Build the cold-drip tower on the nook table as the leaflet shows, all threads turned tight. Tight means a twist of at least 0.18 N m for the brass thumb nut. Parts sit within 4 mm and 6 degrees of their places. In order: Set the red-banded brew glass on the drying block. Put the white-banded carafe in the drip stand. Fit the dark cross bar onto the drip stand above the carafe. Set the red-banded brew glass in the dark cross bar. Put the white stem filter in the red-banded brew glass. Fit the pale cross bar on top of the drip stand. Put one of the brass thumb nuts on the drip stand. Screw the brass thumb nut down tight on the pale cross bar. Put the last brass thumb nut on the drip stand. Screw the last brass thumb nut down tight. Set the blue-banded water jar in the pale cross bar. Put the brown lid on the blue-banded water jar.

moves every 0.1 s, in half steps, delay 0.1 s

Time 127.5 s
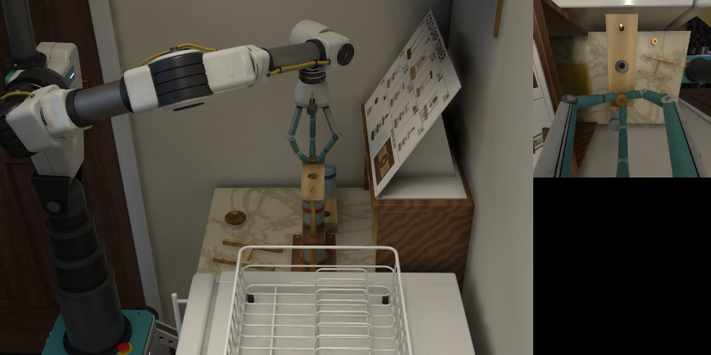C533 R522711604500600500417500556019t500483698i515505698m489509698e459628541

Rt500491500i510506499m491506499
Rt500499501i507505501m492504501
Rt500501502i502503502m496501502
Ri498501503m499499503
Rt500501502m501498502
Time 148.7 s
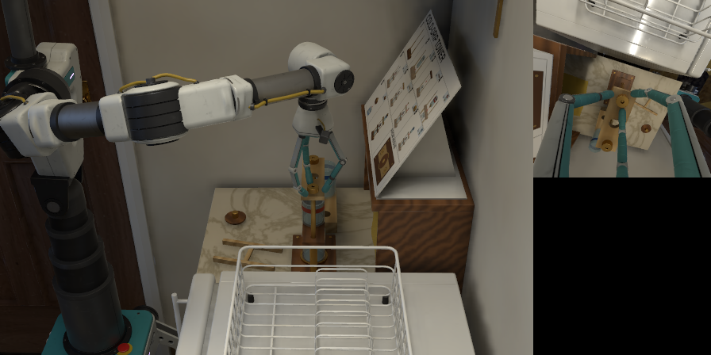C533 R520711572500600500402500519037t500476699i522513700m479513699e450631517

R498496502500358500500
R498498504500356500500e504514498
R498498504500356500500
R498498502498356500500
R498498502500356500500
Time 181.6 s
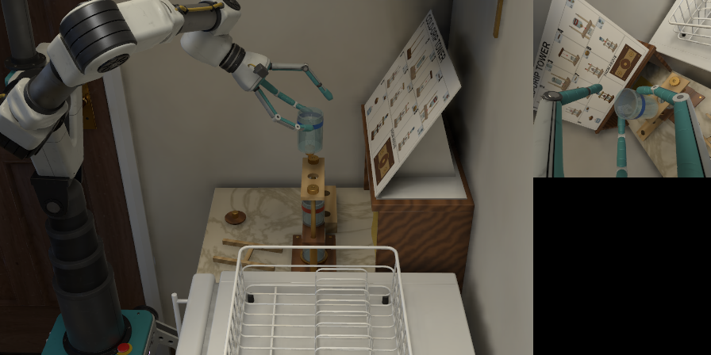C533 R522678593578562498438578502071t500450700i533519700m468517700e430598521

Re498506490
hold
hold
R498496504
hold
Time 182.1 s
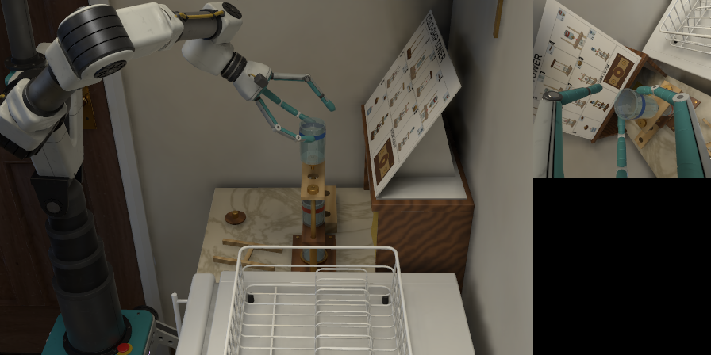C533 R523680588578562494438578504071t500450700i533519700m468517700e430599519

hold
R500510506498500500500
R500522506494500500500
R500534506
R500538506
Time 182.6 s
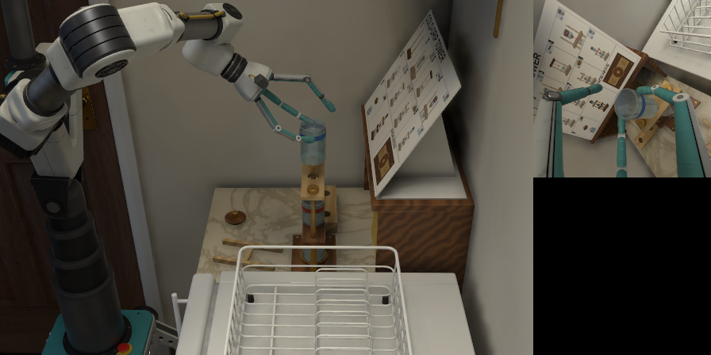C533 R523681588578562494438578504071t500450700i533519700m468517700e431599520

R498538504
R498536502e516512505
R496536502
R498530504
R496520504
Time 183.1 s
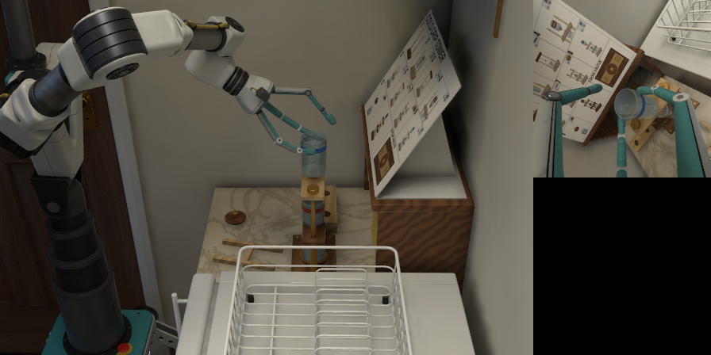C533 R523689588578562493438579502071t500450700i533519700m468517700e435601522

hold
hold
hold
R498498502
hold
hold
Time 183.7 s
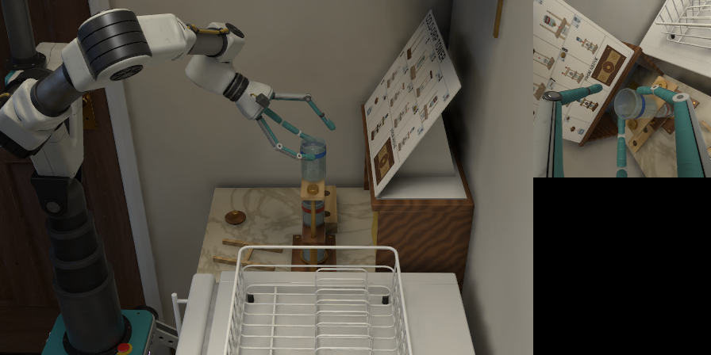C533 R523692588578562493438579502071t500450700i533519700m468517700e436602523

Ri511507501m489507501
Ri512507501m488507501
Ri512507501m488507501
Ri507503499m491505499
Ri501500499m497502499
Ri499499499m500501499
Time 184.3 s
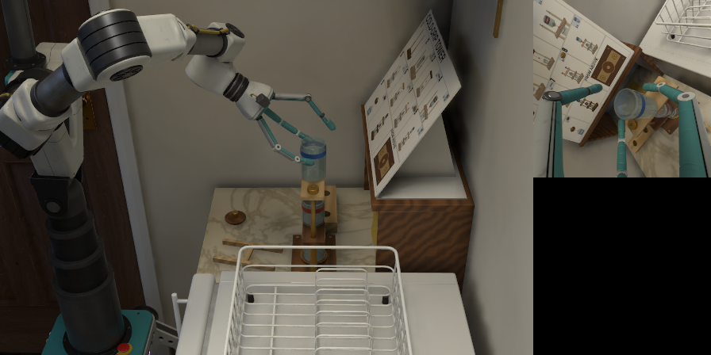C533 R523692588578562493438578502090t500450700i546527701m455525701e436602523

Rm502500499
Rm502500499
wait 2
R480484505t500506500i495497499m505497500
R458470508t500511500i491495499m509494500
R429462517500498502500t500512500i490494500m510494500e466472490
R409472526500496502500t500512500i490494500m510494500e466468496
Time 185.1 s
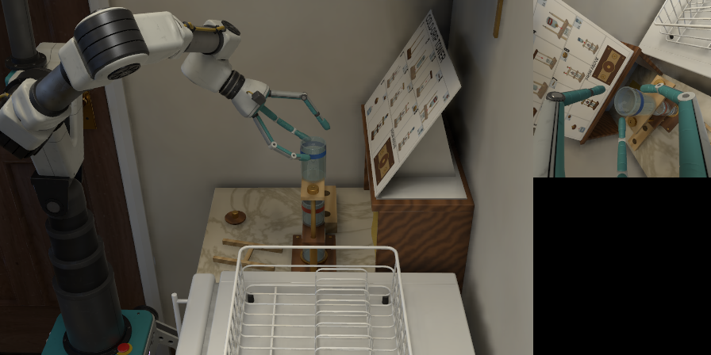C533 R520690589578562493438578502074t500459700i538522699m462522699e435601522

R406510539500492504500t500512500i490494500m510494500e487480511
R409550550500490506500t500512500i490494500m510494500e515498527
R419584556500486508500t500506500i490494500m510494500e540516542
R423598560500486508500t500504500i496498500m504498500e554526551
R425604562500484508500i496498500m504498500e561534559
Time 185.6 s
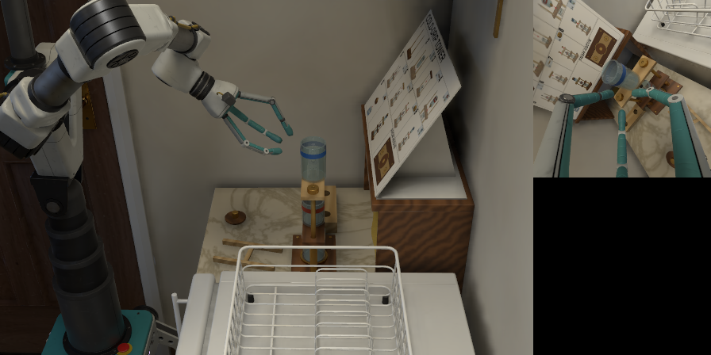C533 R502696597576564498435576498039t500475700i523513699m477513699e434598526

R425606562500484506500t500507498i494497498m506497498e569546565
R425606562502484506500t500500499i498499500m502499500e571552572
R425608562502484506500t500498500e572562578
R425606562502484506500t500497501e570568584
R425606560502484506500e566578587
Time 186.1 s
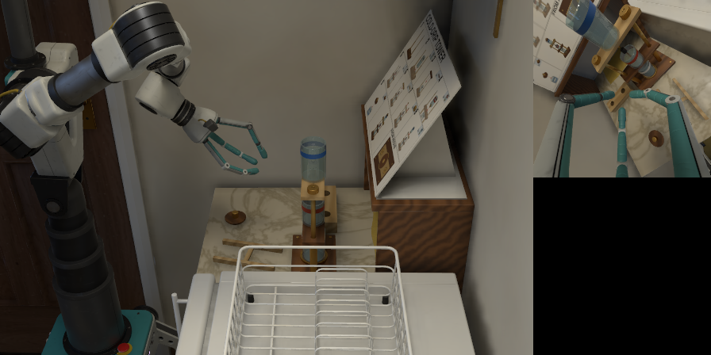C533 R487718610573568506433574491034t500477699i520512699m480511699e447606541

R425606560502484504500e564588591
R425608560502484504500e559598593
R427610560502484504500e553608595
R429610563500484504500e545612596
R435608559500488504500e535616596
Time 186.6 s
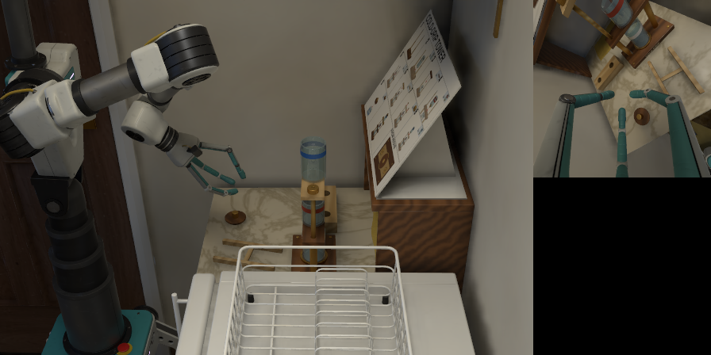C533 R473741622570570515432571485034t500477699i520512699m480511699e460624561

R441604555500490502500e526612589
R454586544e517594571
R468566532e507574552
R481540519
hold
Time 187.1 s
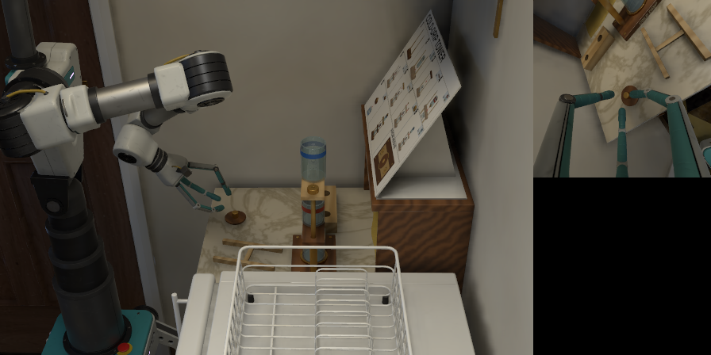C533 R463759632568571518432571481034t500477699i520512699m480511699e465645578

hold
hold
hold
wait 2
R510510504
R524524509
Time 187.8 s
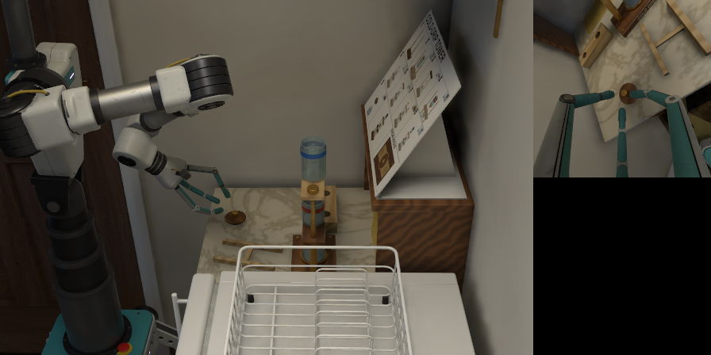C533 R462761632568571519432571481034t500477699i520512699m480511699e465648580

R535538512
R541544514500498500500e504518492
R537542514e504516494
R533534512e502514496
R522522507e502510494
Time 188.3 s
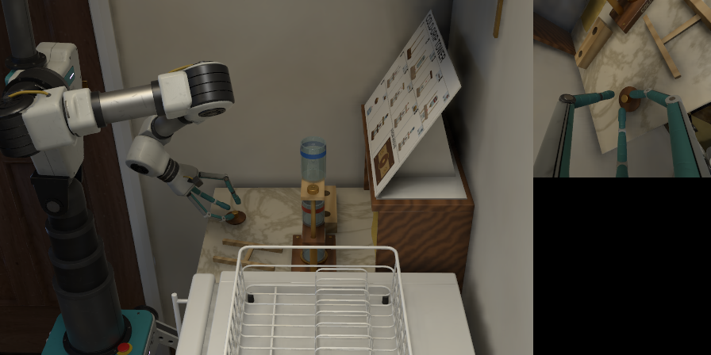C533 R469768634568571519432571481034t500477699i520512699m480511699e466652579

Re502504494
hold
hold
hold
Ri494496500m506496500
hold
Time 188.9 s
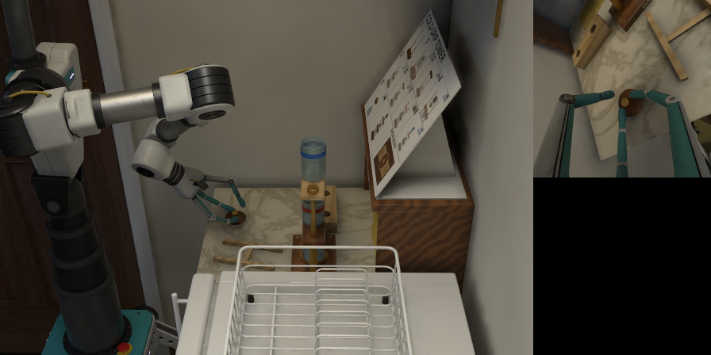C533 R472770635568571519432571480034t500477699i520512699m480511699e466653579

Ri493496500m507496500
Ri496498500m504498500
Ri496498500m504498500
Ri494497500m505498500
Ri492497499m508497499
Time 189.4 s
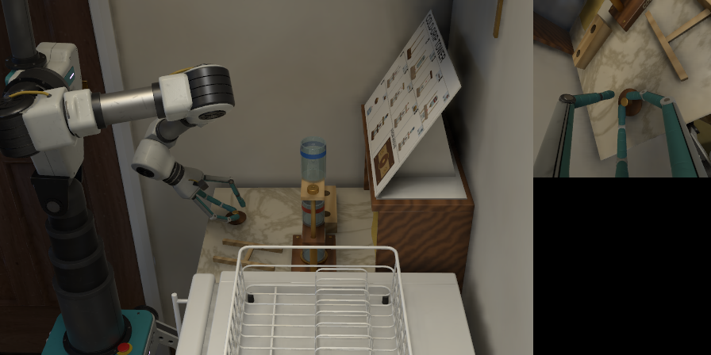C533 R472770635568571519432571480024t500477699i514507700m486507700e466653579

Ri491497498m509497498
Ri489498497m511498497
Ri489499496m512499496
Ri489500496m511500496
hold
hold
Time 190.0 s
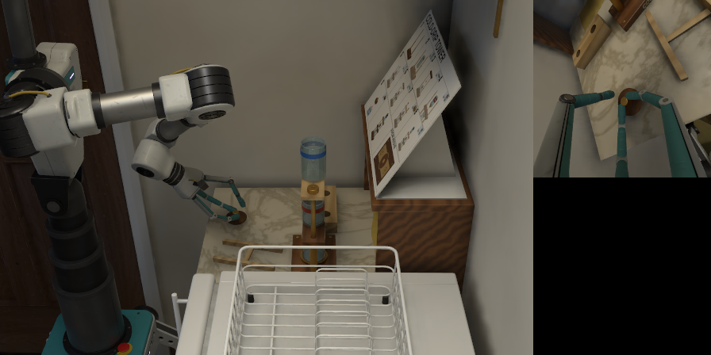C533 R472770635568571519432571480022t500477699i513507700m487507700e466653579

hold
R498476502
R500450500e497458486
R510420491500504500500e496426468
R521400479500506500500
R532386468500508502500e481388431
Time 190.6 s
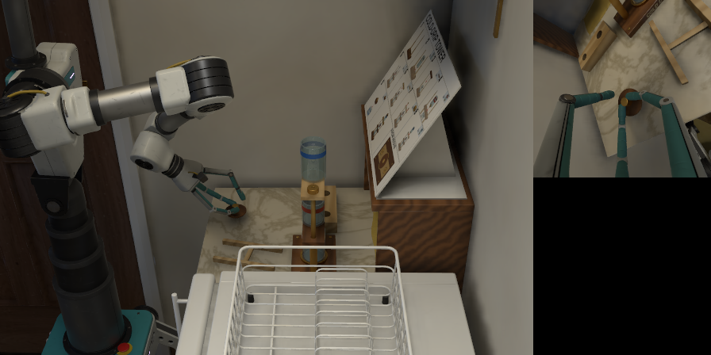C533 R472763634568571519432571481023t500477699i513507700m487507700e466648577

R540378460500510502500e474380415
R544372454500510502500e463378406
R546372452500512500500e455378404
R547372450500512500500e445386403
R549372450500512500500e437396401
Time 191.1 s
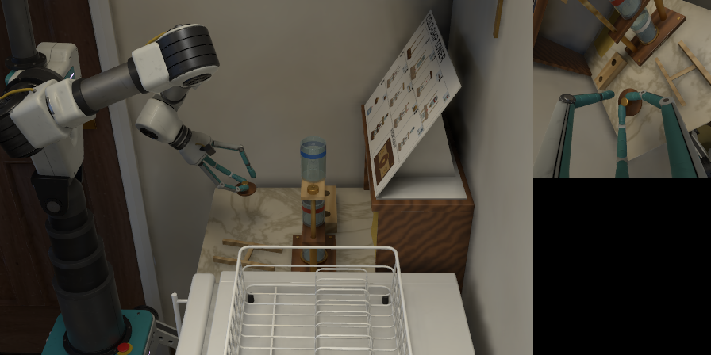C533 R481738625568572514430570486023t500477699i513507700m487507700e460625561

R549372450500512500500e429402400
R549372450500512500500e423412402
R546372452500512500500e421424406
R546372452500512500500e420436410
R548372452500512500500e422448414
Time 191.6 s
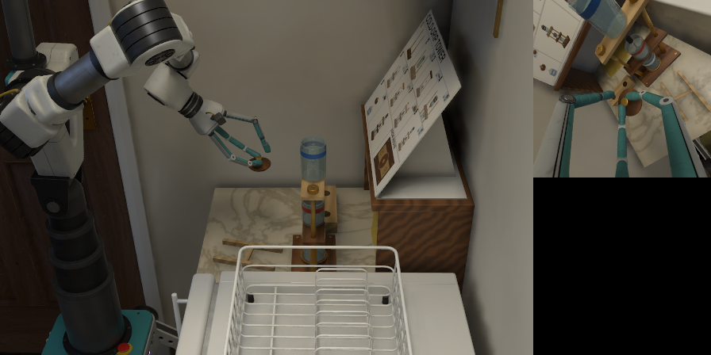C533 R491713614569572508429570492023t500477699i513507700m487507700e446605542

R549372450500512500500e426458418
R551374450500512500500e430468424
R555376447500512500500e437480431
R563388443500512498500e449490439
R573402438500514498500
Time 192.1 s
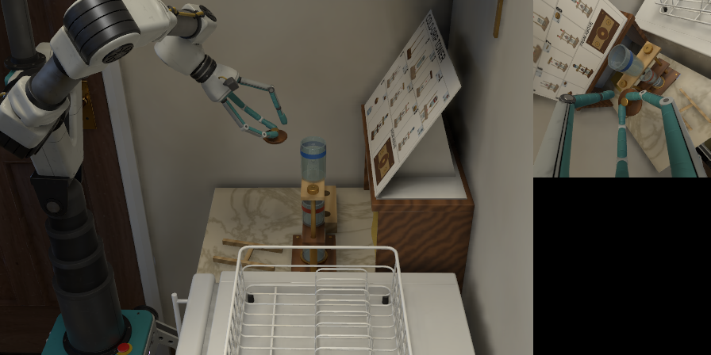C533 R502688603569572502428569498023t500477699i513507700m487507700e432596526

R585434434500514498500
R589466434500514498500
R579494446498510498500
R560506461498508498500
R533506480
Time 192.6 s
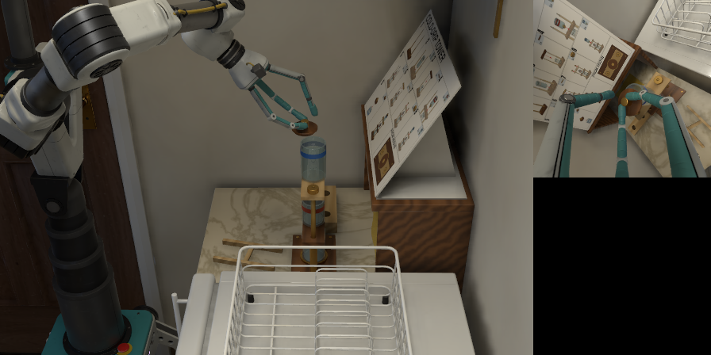C533 R519678589570571496429570504023t500477699i513507700m487507700e428598518

hold
R502500500
hold
hold
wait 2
R498510506e502500504
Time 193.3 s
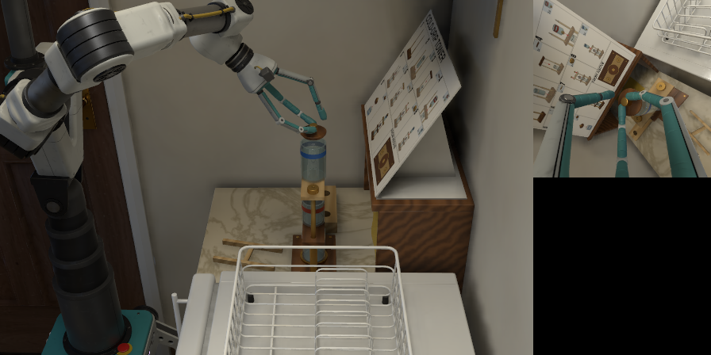C533 R522679587570571495429570505023t500477699i513507700m487507700e430600517

R498522510
R498528510
R498526508
R498522504
R498518502
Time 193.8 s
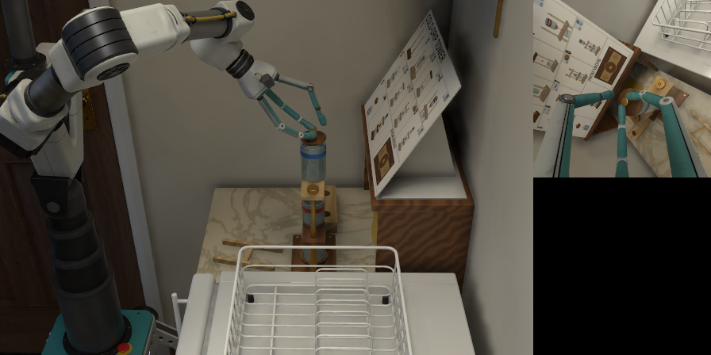C533 R522684588570571495429570505023t500477699i513507700m487507700e431600519

R498512502
hold
hold
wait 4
Ri507504500m493504500
Ri506503499m494503499
